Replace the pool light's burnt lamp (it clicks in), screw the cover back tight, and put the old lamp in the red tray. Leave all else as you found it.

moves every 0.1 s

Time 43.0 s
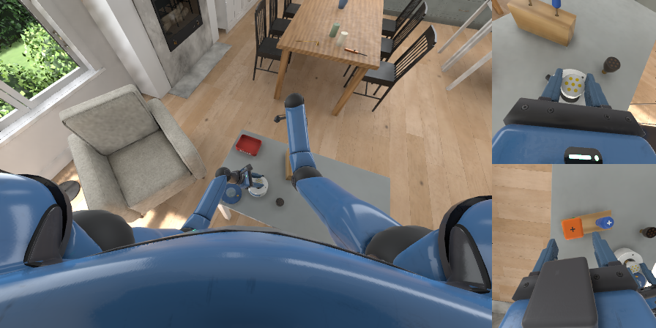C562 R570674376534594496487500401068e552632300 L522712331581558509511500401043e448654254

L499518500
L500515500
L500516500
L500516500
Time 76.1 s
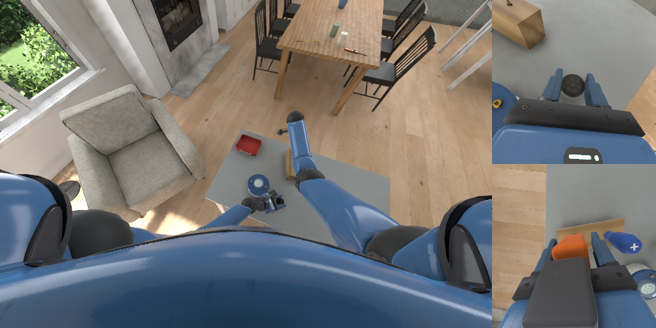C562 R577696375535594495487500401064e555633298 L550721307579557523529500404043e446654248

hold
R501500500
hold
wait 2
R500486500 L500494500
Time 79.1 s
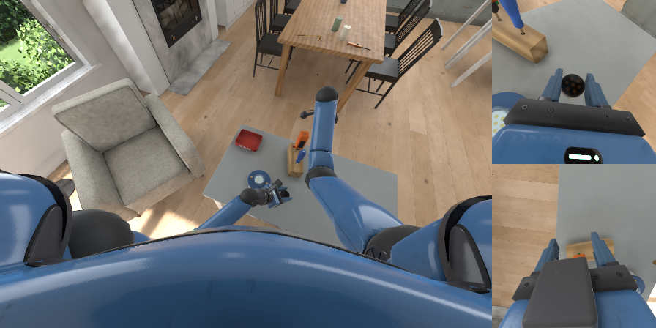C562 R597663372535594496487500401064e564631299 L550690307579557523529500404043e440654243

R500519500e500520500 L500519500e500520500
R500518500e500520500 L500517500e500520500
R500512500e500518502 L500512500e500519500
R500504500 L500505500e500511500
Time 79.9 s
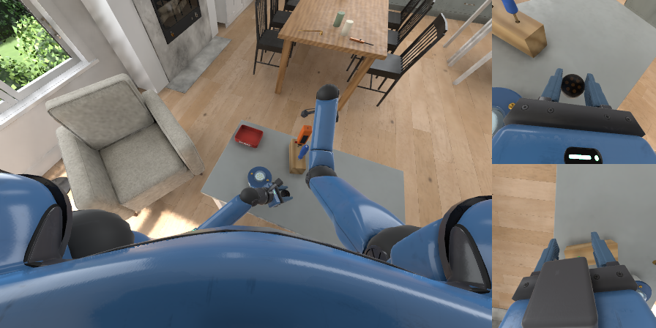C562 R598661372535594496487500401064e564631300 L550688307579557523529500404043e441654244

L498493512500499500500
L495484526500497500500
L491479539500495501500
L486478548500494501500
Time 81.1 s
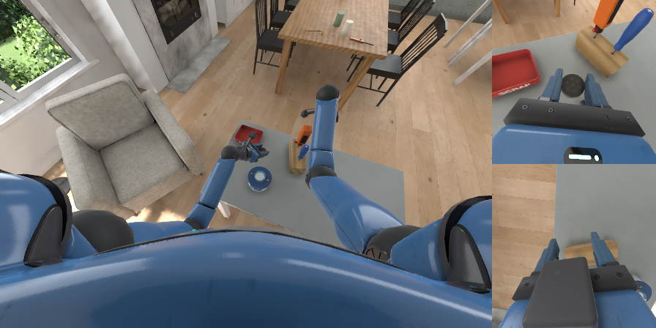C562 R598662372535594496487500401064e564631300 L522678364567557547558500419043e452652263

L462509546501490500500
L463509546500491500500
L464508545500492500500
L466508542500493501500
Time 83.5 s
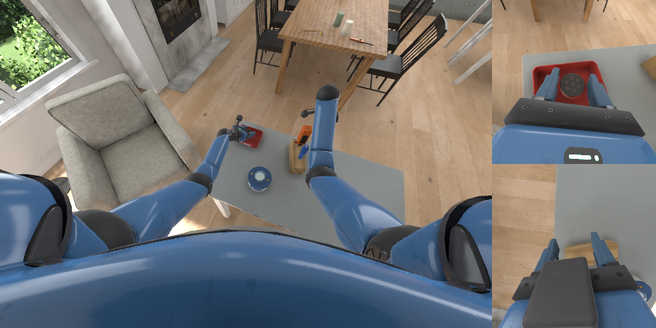C562 R597662372535594496487500401064e564631300 L508696407557557559572500431061e458637299

hold
hold
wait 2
L494486494
L487472486
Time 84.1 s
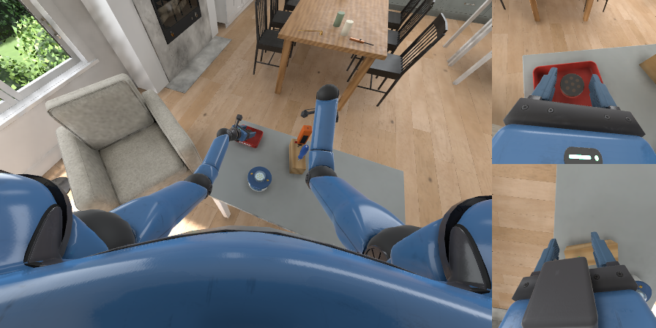C562 R597662372535594496487500401064e564631300 L507694406557557559572500431062e457639296

L478466476
L473465469
L473471470
L478479476
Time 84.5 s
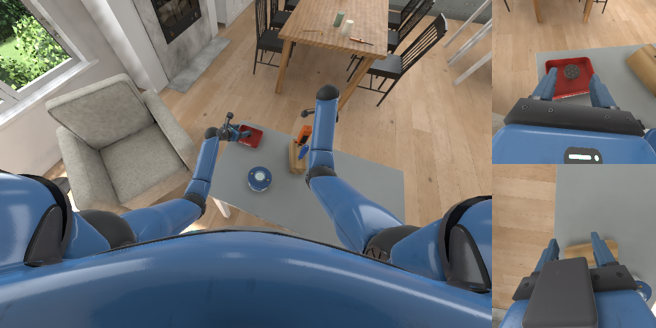C562 R598661372535594496487500401064e564631300 L496679395556557560573500431062e451647281

L488489486
hold
L500500500
hold
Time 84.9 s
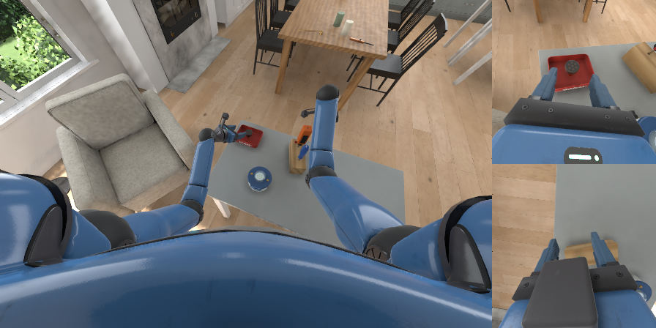C562 R597662372535594496487500401064e564631300 L493677391557557559572500431062e450649277

hold
hold
hold
hold
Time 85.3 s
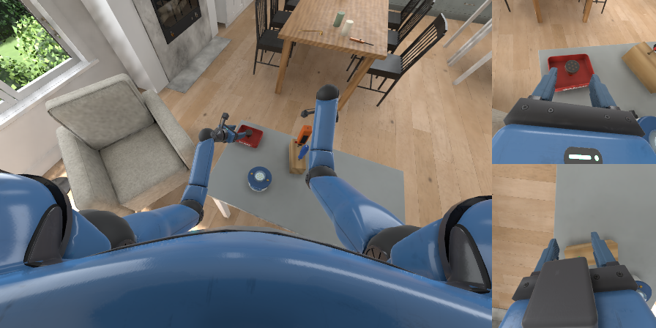C562 R598662372535594496487500401064e564631300 L493677391557557559572500431062e450649277

hold
hold
hold
hold
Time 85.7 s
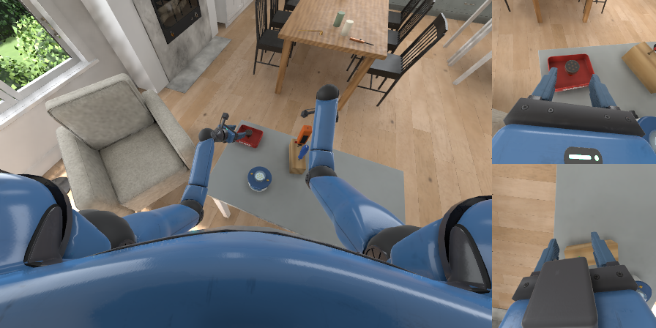C562 R598662372535594496487500401064e564631300 L493677391557557559572500431062e450649277

hold
hold
hold
hold
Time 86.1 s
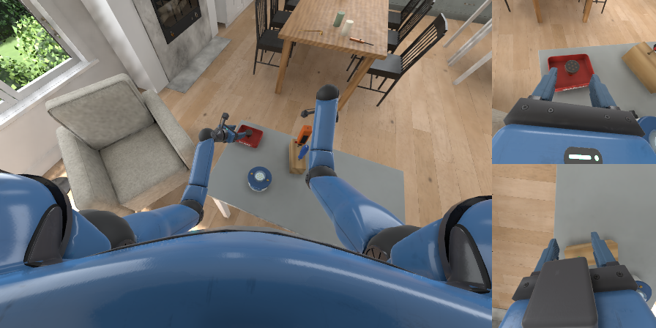C562 R598662372535594496487500401064e564631300 L493677391557557559572500431062e450649277

done
